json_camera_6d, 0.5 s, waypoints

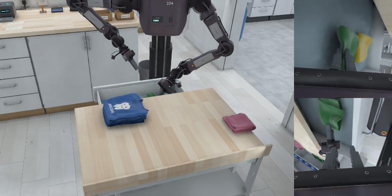R -69 -199 1802, 58 81 14, -24 1 97, 30. L 66 0 1766, -62 78 -12, -59 -56 -59, 7. Base. Camera 1713, 2 -82 -56
{"right": {"position": [-0.069, -0.199, 1.802], "rotation": [-0.782, 0.592, -0.198, -0.240, 0.008, 0.971], "gripper": 0.030}, "left": {"position": [0.066, 0.000, 1.766], "rotation": [0.523, 0.296, -0.799, -0.585, -0.557, -0.590], "gripper": 0.007}, "base": [0.000, 0.000, 0.000]}

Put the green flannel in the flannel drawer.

{"right": {"position": [-0.069, -0.199, 1.802], "rotation": [-0.781, 0.592, -0.198, -0.240, 0.007, 0.971], "gripper": 0.030}, "left": {"position": [0.070, 0.009, 1.774], "rotation": [0.506, 0.286, -0.814, -0.645, -0.502, -0.577], "gripper": 0.004}, "base": [0.000, 0.000, 0.000]}
